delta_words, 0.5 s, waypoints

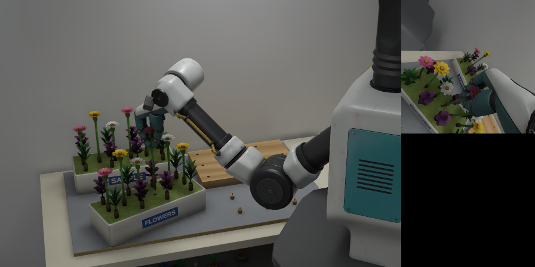R -136 765 1449, 2 100 5, -79 -1 62, 0, tips 15 40 123, 24 53 125, 5 50 123, -10 42 56, -22 42 51. Base. Camera 989, -1 46 89, 100 2 0

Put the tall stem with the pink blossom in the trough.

R down 14 near 1t501508497i499496499m500500499r500500500l501499501 B500499500
